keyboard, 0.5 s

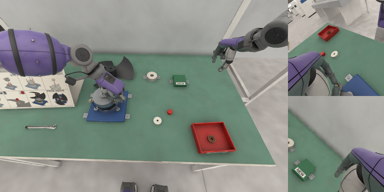R 304 338 396, 0 100 0, -15 0 99, 22, tips 15 21 124, 15 73 126, 7 43 74, -10 40 66. L -124 451 289, -7 100 -4, -97 -6 22, 0, tips 18 -35 106, 19 -55 108, 7 -44 63, -10 -42 56. Base. Head 4 55. Camera 540, 0 82 57, 100 0 0

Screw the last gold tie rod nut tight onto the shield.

L> d1 s3 e50
